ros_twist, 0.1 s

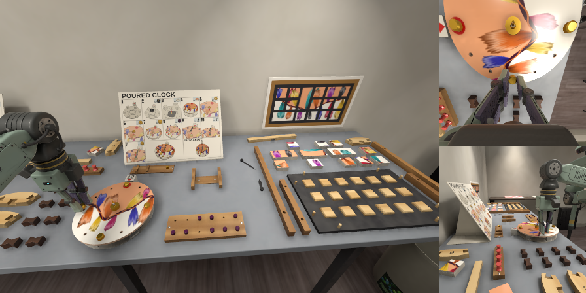R 598 398 935, 0 0 -100, -100 -5 0, 15. Base. Camera 245 -2 1363, 83 -2 -55, -2 -100 0

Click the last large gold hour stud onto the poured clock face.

twist: {linear: {x: 0.000, y: 0.005, z: -0.040}, angular: {x: 0.00, y: 0.00, z: 0.00}}
gripper: {position: 0.000}
cmd_vel: {linear: {x: 0.000, y: 0.000}, angular: {z: 0.00}}
